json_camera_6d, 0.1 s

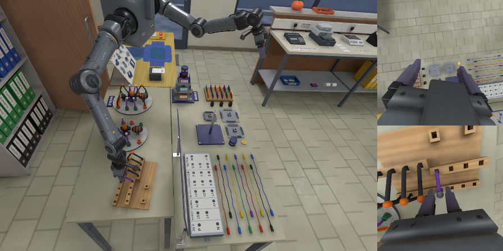R -360 283 1114, -9 68 73, -7 73 -68, 27. L 443 -442 1208, 42 66 62, -21 74 -64, 94. Base. Camera 1133, 8 -68 -73
{"right": {"position": [-0.360, 0.283, 1.114], "rotation": [0.994, 0.109, 0.020, -0.066, 0.726, -0.685], "gripper": 0.027}, "left": {"position": [0.443, -0.442, 1.208], "rotation": [0.881, -0.137, -0.453, -0.213, 0.739, -0.639], "gripper": 0.094}, "base": [0.000, 0.000, 0.000]}

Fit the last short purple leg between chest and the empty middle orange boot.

{"right": {"position": [-0.361, 0.284, 1.115], "rotation": [0.994, 0.109, 0.020, -0.066, 0.725, -0.686], "gripper": 0.000}, "left": {"position": [0.443, -0.442, 1.208], "rotation": [0.881, -0.137, -0.453, -0.213, 0.739, -0.640], "gripper": 0.094}, "base": [0.000, 0.000, 0.000]}
